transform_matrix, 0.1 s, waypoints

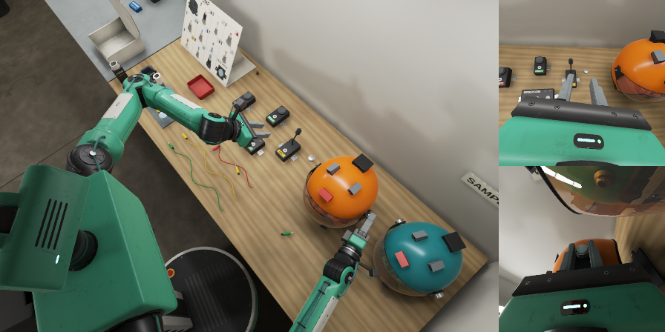R 751 -146 158, 89 45 -1, -1 -1 -100, 25. L 575 249 300, 76 0 -65, 0 -100 0, 33. Base. Camera 367 -309 1205, 11 45 -89, 89 -44 -12
right matrix: 0.453 -0.006 0.891 0.751 -0.891 -0.006 0.453 -0.146 0.003 -1.000 -0.008 0.158; gripper: 0.025
left matrix: 0.649 0.001 0.761 0.575 0.003 -1.000 -0.002 0.249 0.761 0.004 -0.649 0.300; gripper: 0.033
base: 0.000 0.000 0.000

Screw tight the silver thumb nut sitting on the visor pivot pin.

right matrix: 0.439 -0.262 0.859 0.754 -0.896 -0.058 0.440 -0.145 -0.065 -0.963 -0.260 0.158; gripper: 0.022
left matrix: 0.649 0.001 0.761 0.576 0.002 -1.000 -0.001 0.249 0.761 0.002 -0.649 0.300
